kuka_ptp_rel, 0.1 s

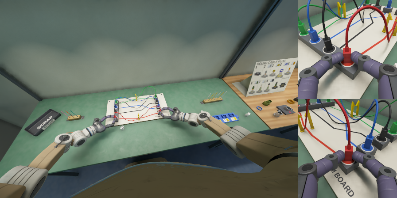R joints 20 21 -26 43 -39 25 90, 469 -177 831, 60 73 -33, 77 -63 1, 10, tips 0 -12 146, 0 15 147. L joints 20 21 -24 44 -40 24 91, 473 179 833, 61 -72 -33, -76 -65 1, 10, tips 0 13 146, 0 -13 146. Torso joints 623. Base. Camera 89 -13 1487, 62 -11 -78, -17 -99 0

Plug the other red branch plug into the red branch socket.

R: PTP_REL {A1 -2.18, A2 1.12, A3 2.08, A4 5.51, A5 -0.65, A6 -4.42, A7 1.82}
R: GRIP(20.4)
R: SET_thumb({thumb_x 0.0, thumb_y -6.2, thumb_z 0.1})
R: SET_index({index_x 0.0, index_y 5.8, index_z 0.2})
L: PTP_REL {A1 -1.89, A2 1.10, A3 1.70, A4 5.05, A5 -0.70, A6 -4.06, A7 1.60}
L: GRIP(20.1)
L: SET_thumb({thumb_x 0.0, thumb_y 5.4, thumb_z 0.1})
L: SET_index({index_x 0.0, index_y -5.5, index_z 0.1})
